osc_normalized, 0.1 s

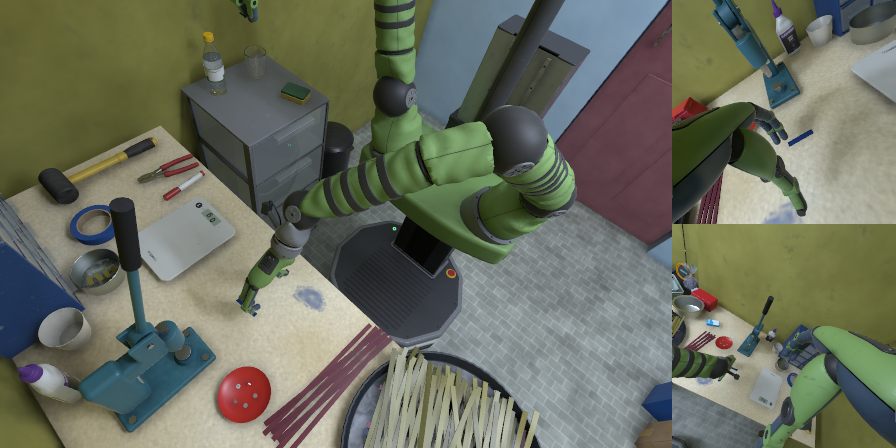R 463 -240 1498, 0 0 -100, 100 0 0, 118, tips 15 -28 141, 23 110 144, 6 110 144. L 647 -99 960, -9 0 -100, -99 -7 9, 87, tips 15 10 143, 23 -92 144, 6 -92 144. Camera 862 203 1769, -47 -32 -82, -68 72 10

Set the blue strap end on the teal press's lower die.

[0.000, 0.000, 0.000, 0.000, 0.000, 0.000, -1.00, 0.000, 0.000, 0.000, 0.000, 0.000, 0.000, 0.000, 0.000, 0.000, 0.017, -0.028, -0.054, 0.000, 0.000, 0.000, -0.47, 0.000, 0.000, 0.000, 0.000, 0.000, 0.000, 0.000, 0.000, 0.000]
